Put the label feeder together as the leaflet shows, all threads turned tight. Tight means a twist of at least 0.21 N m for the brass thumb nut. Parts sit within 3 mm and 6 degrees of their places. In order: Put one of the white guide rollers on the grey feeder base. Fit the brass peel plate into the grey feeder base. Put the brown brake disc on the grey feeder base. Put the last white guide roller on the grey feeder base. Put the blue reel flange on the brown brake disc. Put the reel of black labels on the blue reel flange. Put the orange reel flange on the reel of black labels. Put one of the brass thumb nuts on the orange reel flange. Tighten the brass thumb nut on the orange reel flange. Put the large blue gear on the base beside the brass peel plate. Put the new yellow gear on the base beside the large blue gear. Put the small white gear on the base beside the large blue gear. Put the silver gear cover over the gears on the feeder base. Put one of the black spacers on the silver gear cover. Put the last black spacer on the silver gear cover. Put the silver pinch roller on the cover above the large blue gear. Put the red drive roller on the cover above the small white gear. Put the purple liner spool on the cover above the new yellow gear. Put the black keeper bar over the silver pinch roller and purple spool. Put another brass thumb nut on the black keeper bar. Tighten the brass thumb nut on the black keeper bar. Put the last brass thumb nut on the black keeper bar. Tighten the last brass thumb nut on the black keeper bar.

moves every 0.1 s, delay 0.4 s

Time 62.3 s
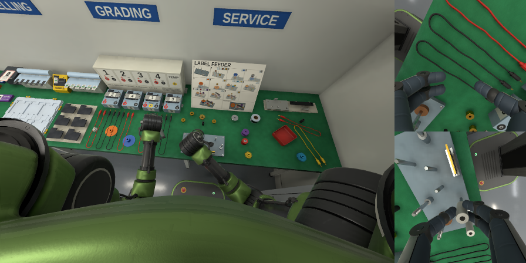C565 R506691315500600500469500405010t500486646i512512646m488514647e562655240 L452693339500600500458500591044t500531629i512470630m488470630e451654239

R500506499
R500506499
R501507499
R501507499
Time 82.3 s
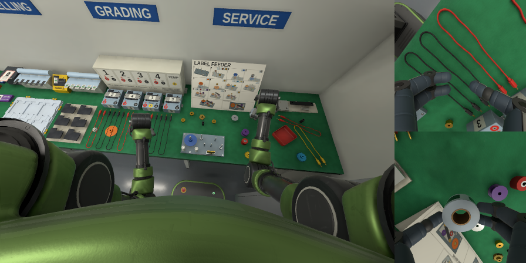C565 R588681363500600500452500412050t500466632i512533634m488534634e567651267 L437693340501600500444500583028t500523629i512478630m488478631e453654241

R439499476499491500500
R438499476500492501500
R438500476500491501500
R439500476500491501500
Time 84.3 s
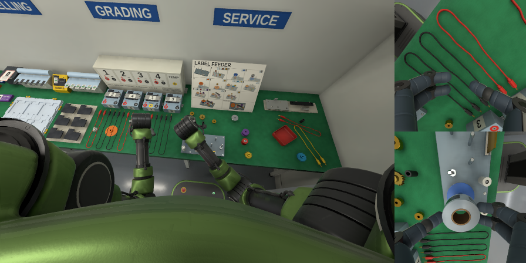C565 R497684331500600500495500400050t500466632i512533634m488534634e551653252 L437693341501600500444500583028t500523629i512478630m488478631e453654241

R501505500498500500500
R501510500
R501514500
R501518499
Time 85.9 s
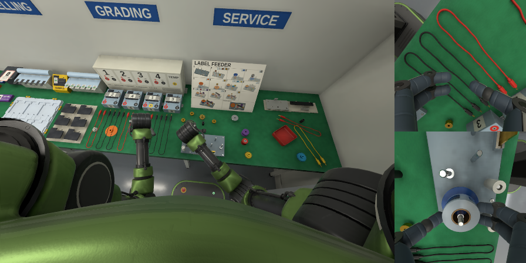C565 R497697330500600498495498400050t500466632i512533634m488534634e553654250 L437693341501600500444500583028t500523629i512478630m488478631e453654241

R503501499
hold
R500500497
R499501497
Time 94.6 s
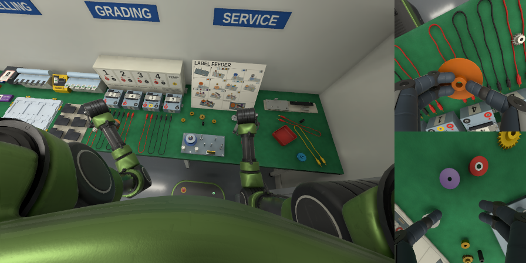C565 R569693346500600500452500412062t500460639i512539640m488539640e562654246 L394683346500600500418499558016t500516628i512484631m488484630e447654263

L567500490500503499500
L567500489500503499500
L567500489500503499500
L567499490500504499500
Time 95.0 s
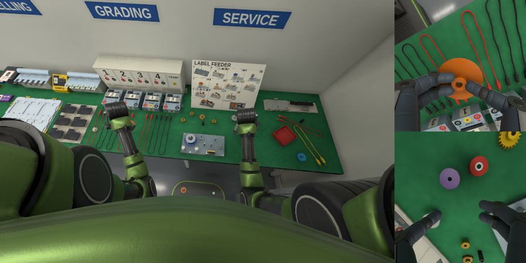C565 R569693346500600500452500412062t500460639i512539640m488539640e562654246 L415683343499600500420499560016t500516628i512484631m488484630e452655252

L567500490
L568500490499503499500
L568500490499503499500
L568500490499504499500
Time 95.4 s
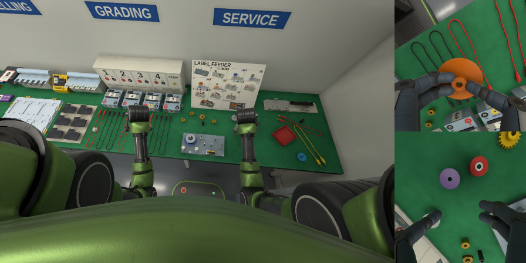C565 R569693346500600500452500412062t500460639i512539640m488539640e562654246 L441683339499600501423499564016t500516628i512484631m488484630e452654245

L568501490500504499500
L568502490500503499500
L567505490500503499500
L561509492500503499500
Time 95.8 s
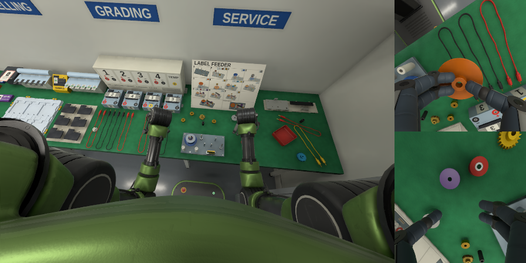C565 R569693346500600500452500412062t500460639i512539640m488539640e562654246 L462683336499600500425499566016t500516628i512484631m488484630e450654247

L550515493
L535515495499502499500t500495498m500506497
L518510496
hold
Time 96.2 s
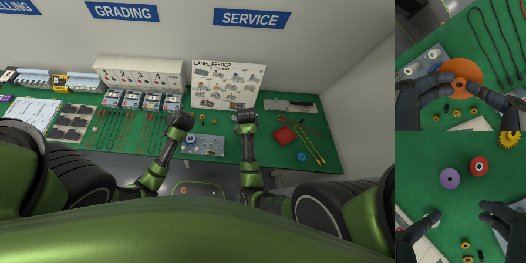C565 R569693346500600500452500412062t500460639i512539640m488539640e562654246 L487684332499600501428499570016t500516628i512484631m488484630e452655252

hold
hold
hold
hold
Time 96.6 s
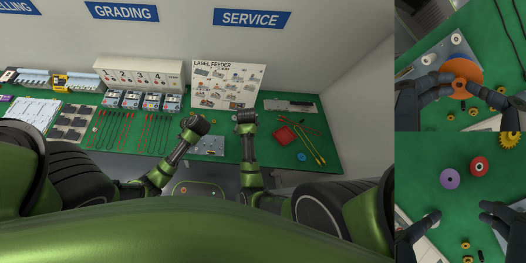C565 R569693346500600500452500412062t500460639i512539640m488539640e562654246 L496688330500600500429500571016t500516628i512484631m488484630e454655255

hold
L499500500
hold
hold
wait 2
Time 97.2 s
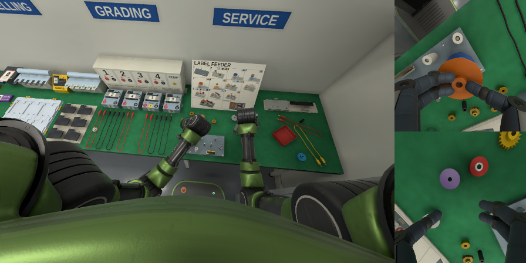C565 R569693346500600500452500412062t500460639i512539640m488539640e562654246 L496688331500600500429500571016t500516628i512484631m488484630e454655255

L500501499499500499500
L500503500498500497500
L500504500
L499506500
L500509499
L500511499
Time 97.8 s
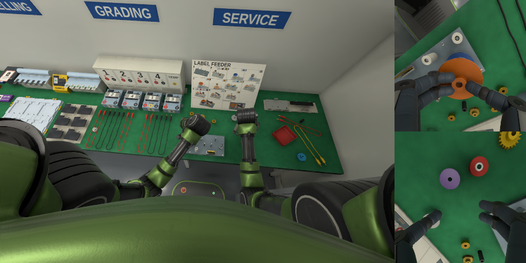C565 R569693346500600500452500412062t500460639i512539640m488539640e562654246 L496689331502600498429503571016t500516628i512484631m488484630e454655255

L500512499
L500511499
L500508499
hold
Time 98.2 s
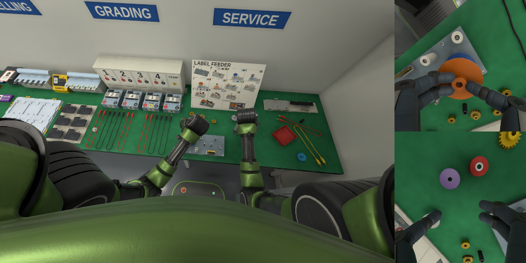C565 R569693346500600500452500412062t500460639i512539640m488539640e562654246 L496692331503600498430503571016t500516628i512484631m488484630e454655254

L500501499t500496499
L500501498
L499501498
L498501498
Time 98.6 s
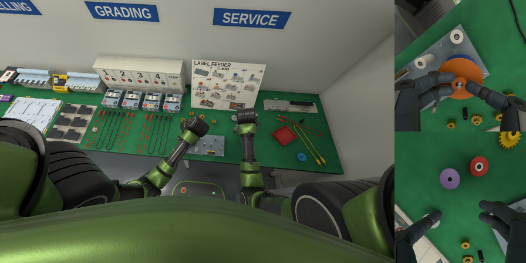C565 R569693346500600500452500412062t500460639i512539640m488539640e562654246 L496695331503600498430503571016t500516628i512484631m488484630e454655254

L498501500
hold
L500501501
L501501500
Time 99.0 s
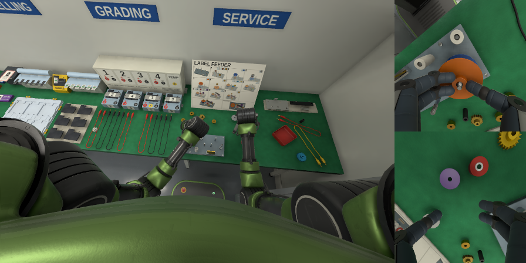C565 R569693346500600500452500412062t500460639i512539640m488539640e562654246 L496696331503600498430503571016t500517629i512484631m488485630e453655253

L501501499
L501500497
L499500497
L498501498
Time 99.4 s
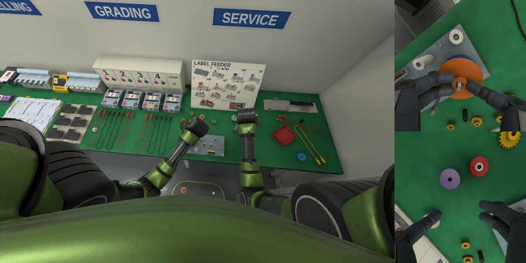C565 R569693346500600500452500412062t500460639i512539640m488539640e562654246 L496696331502600498429503571016t500517629i512484631m488485630e453655254

L498501500
L498502501
L499503500
L500504499
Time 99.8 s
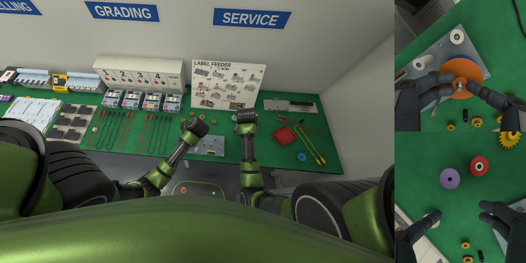C565 R569693346500600500452500412062t500460639i512539640m488539640e562654246 L496696330503600498429503571016t500517629i512484630m488485630e453655253

hold
hold
L500501499
hold
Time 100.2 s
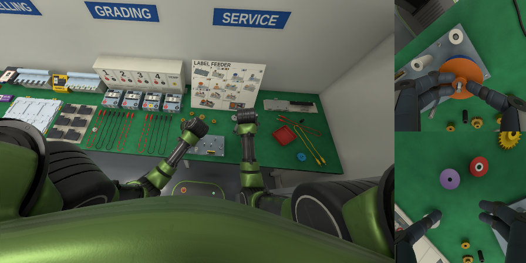C565 R569693346500600500452500412062t500460639i512539640m488539640e562655246 L496697331502600498429503571016t500517629i512484630m488485630e453655254

hold
Rt500498501i500502501m500502501
Rt500490505i500509505m500509505
Rt500477507i500519507m500518507
Rt500470505i500528505m500526506
Rt500479503i500525502m500523503
hold
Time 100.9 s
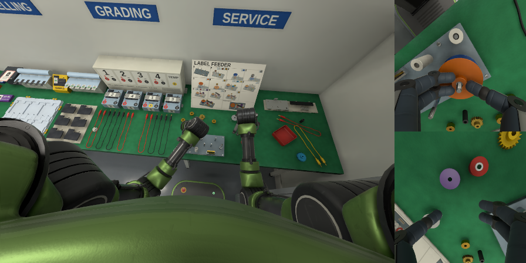C565 R569693346500600500452500412064t500459640i512540641m488540641e562654246 L496697331502600498429503571016t500517629i512484630m488485630e453655254

Rt500494499i500507499m500509499
hold
Ri500501500
hold
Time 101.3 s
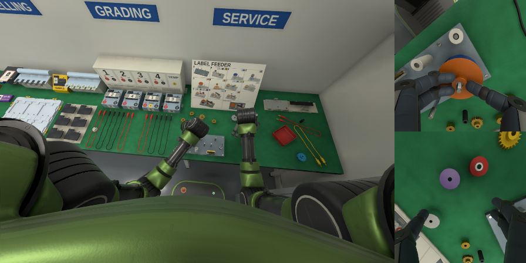C565 R569693346500600500452500412122t500430646i512570647m488568648e562654246 L496697331502600498429503571016t500517629i512484630m488485630e453655254

L500502499
R500500500e500495499 Le500495500
Re500491498 Le499491499
Re500487498 Le499487499
Re500486497 Le499486499
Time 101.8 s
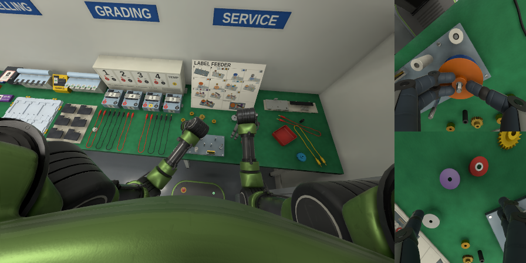C565 R569693346500600500452500412126t500425645i512574647m488574647e562654246 L496697331502600498429503571016t500517629i512484630m488485630e453655254

Re500484497 Le499483499
R499500499e500481497 Le499481498
Re500479497 Le499478499
Re500477497 Le499477499
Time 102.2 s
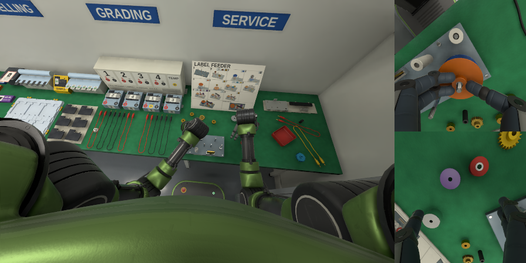C565 R569696346500600500452500412126t500425645i512574647m488574647e562654246 L496700331502600498429503571016t500517629i512484630m488485630e453654253

Re500476498 Le500476500
Re500475499 Le500475500
Re500475499 Le500474501
R500500499e500474500 Le501474501
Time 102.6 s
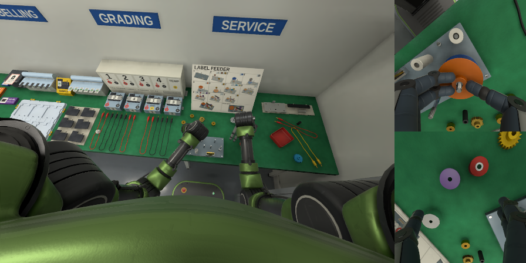C565 R569703346500600499452499412126t500425645i512574647m488574647e562654245 L496707331502600498429503571016t500517629i512484630m488485630e453654253

Re500474500 Le501474502
Re500474501 Le502474502
Re500474502 Le502474503
Re500474503 Le503474503
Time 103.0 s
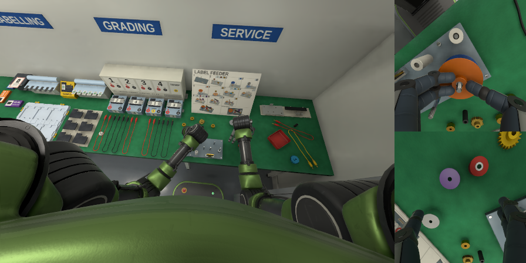C565 R569712346500600499452499412126t500425645i512574647m488574647e562653244 L496716331502600498429503571016t500517629i512484630m488485630e453654253

Re500474504 Le503474504
Re500474504 Le504474505
Re500476504 Le504476505
Re500479504 Le504479505
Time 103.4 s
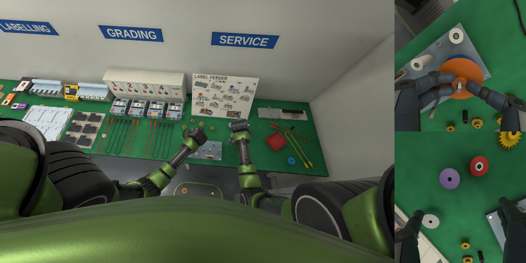C565 R569722346500600499452499412126t500425645i512574647m488574647e562655245 L496726331502600498430503571016t500517629i512484630m488485630e453655254

R500499499e500483504 Le503483504
Re500486503 Le503486504
hold
R500498500e500492502 L499501498e502492502
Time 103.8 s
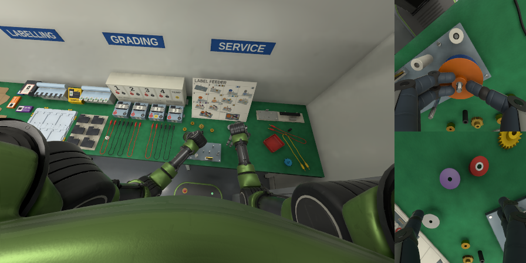C565 R569730346500600500452500412126t500425645i512574647m488574647e562654247 L496734331502600498430503571016t500517629i512484630m488485630e455655255

hold
hold
R499499499 L500501499
hold
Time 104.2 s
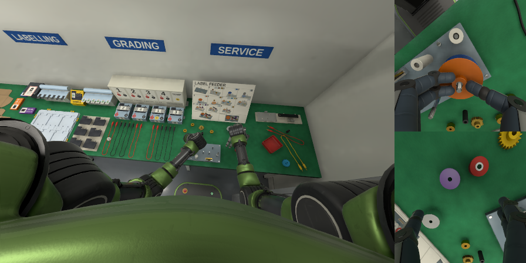C565 R569734346500600500452500412126t500425645i512574647m488574647e562654248 L496738331502600498430503571016t500517629i512484630m488485630e455654256

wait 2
R488493506500495500500t500505500i500495500m500495500 Lt500497499i500504498m500504498
R475487513500489500500t500512500i500488500m500488500 L500500499t500499500i500501500m500501500
R461486520501484500500t500512500i500489500 L499499499t500501500i500499500m500499500
R453491523500481500500t500511500i500489500m500489500 L498495499t500503500i500497500m500497500
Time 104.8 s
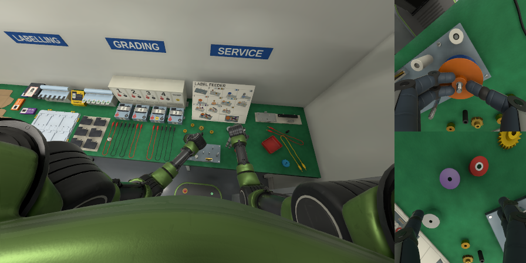C565 R569735346500600500452500412126t500425645i512574647m488574647e562654248 L496739331502600498430503571016t500517629i512484630m488485630e455655256

R449497525500479500500t500511500i500489500m500489500 L494482500t500504500i500496500m500496500
R448501526500478500500t500511500i500489500m500489500 L488468501t500504500i500496500m500496500
R450509525501479500500t500511500i500489500m500489500 L474461503i500496500m500496500
R453518523501481501500t500511500i500489500m500489500 L459463504t500502500
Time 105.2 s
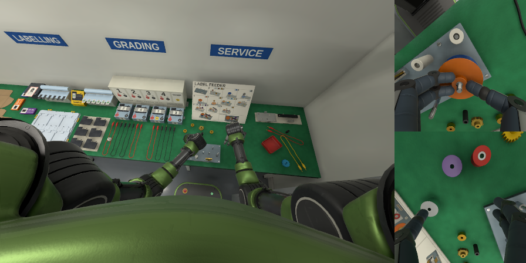C565 R558731352500600500466500406106t500438646i512562647m488561647e560654252 L496739331502600498430503571018t500518629i512483631m488484630e455655256

R465526517501485501500t500511500i500489500m500489500 L447470506500501501500m500498500
R477529511500490501500t500511500i500489500m500489500 L442476507
R490521504t500511500i500489500m500489500 L440481508
R497510501t500512500i500488500m500488500 L439484508501500501500
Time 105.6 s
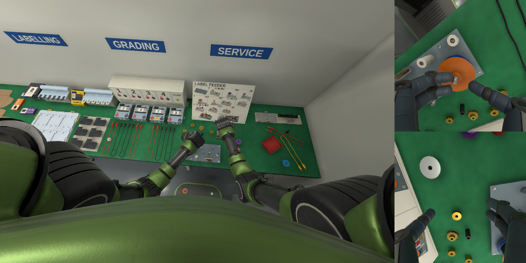C565 R542733360501600500489500401084t500449646i512550647m488550647e556652263 L491729331503600498430503571026t500522629i512479631m488480630e451655250

R500502499t500511500i500488500m500488500 L439486508
Rt500504499i500497499m500497499 L438487507501501502500
Rt500503500i500497500m500497500 L438487507501501502500
Rt500504499i500497499m500497499 L438488507
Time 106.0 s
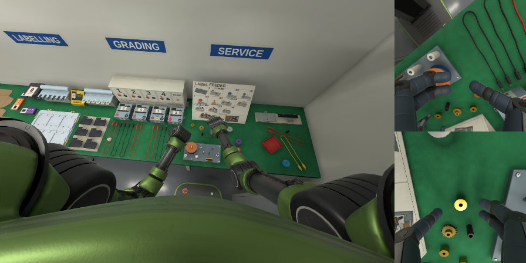C565 R535742364500600500500500400058t500463646i512537647m488537647e554649271 L471720334503600498430504571028t500523629i512478631m488478630e449654243

Rt500509498i500493499m500493499 L438488508
Rt500502500i500498500m500498500 L439488508501501501500
Rt500498500 L443488508
Rt500496501 L450489506501501502500
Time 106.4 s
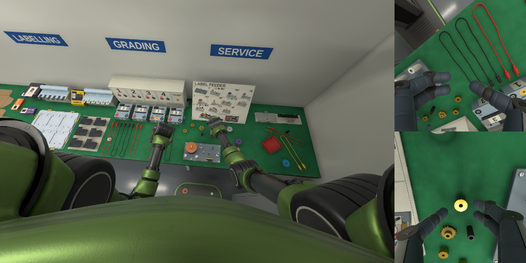C565 R535742364500600500500500400043t500470645i512530647m488530647e554649271 L449716338502600498431503572028t500523629i512478631m488478630e451654240

L467492504501500502500
L484496501
hold
hold
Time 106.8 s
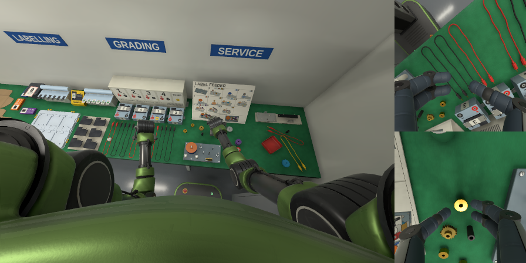C565 R535742364500600500500500400037t500473645i512527647m488527646e554649271 L428712341502600499431502573028t500523629i512478631m488478630e454654244

hold
hold
hold
L501499499
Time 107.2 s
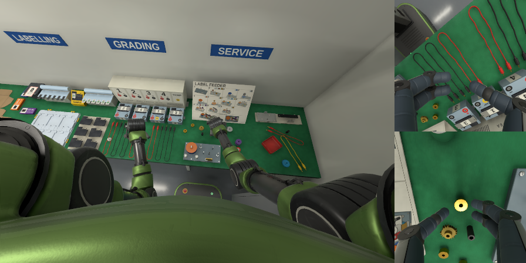C565 R535742364500600500500500400038t500472645i512527647m488527647e554649271 L422711342500600500431500573028t500523629i512478631m488478630e454654245

L502499499
hold
hold
hold
R501507499
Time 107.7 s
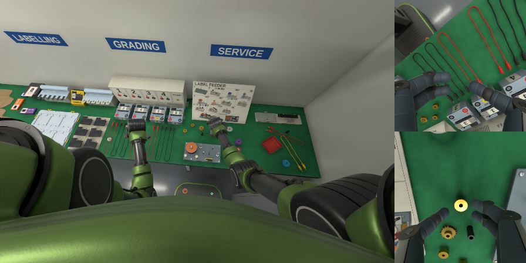C565 R535742364500600500500500400038t500472645i512527647m488527647e554649271 L422711342500600500431500573028t500523629i512478631m488478630e454654245

R501514499
R501517500
R500514500
R500508500
hold
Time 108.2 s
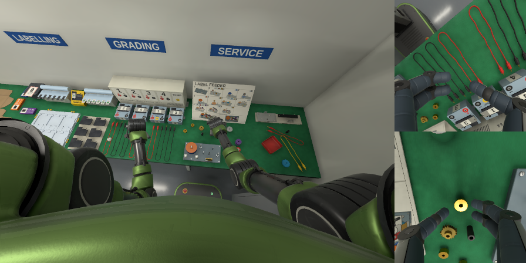C565 R535744364500600500500500400038t500472645i512527647m488527647e554649272 L422711342500600500431500573028t500523629i512478631m488478630e454654245

hold
hold
Rt500505500i500495500m500495500
hold
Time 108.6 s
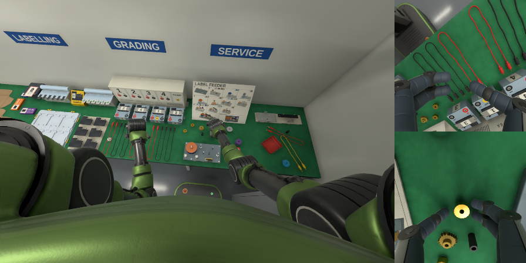C565 R535748364500600500500500400038t500472645i512527647m488527647e553647275 L422711342500600499431500573028t500523629i512478631m488478630e454654245

Ri500495500m500495500
Rt500505500i500495500m500495500
Rt500505500i500495500m500495500
Ri500495500m500495500
Rt500505500i500495500m500495500
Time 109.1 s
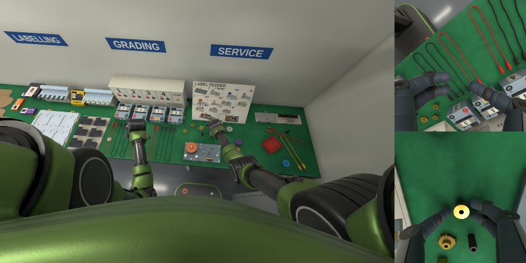C565 R535748364500600500500500400031t500476645i512524647m488523647e553647275 L422711342500600500431500573028t500523629i512478631m488478630e454654245

Rt500499500i500499500m500495500
Rt500503499i500498499m500498499
Rt500508497i500494498m500495498
Rt500513495i500491497m500493497
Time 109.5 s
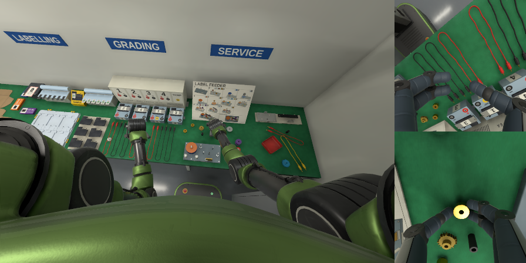C565 R535748364500600500500500400022t500480645i512519647m488519647e553647275 L422711342500600500431500573028t500523629i512478631m488478630e454654245

Rt500513495i500490497m500491497
R500491499m500490497
R500475498
R496458495500499500500m500490496
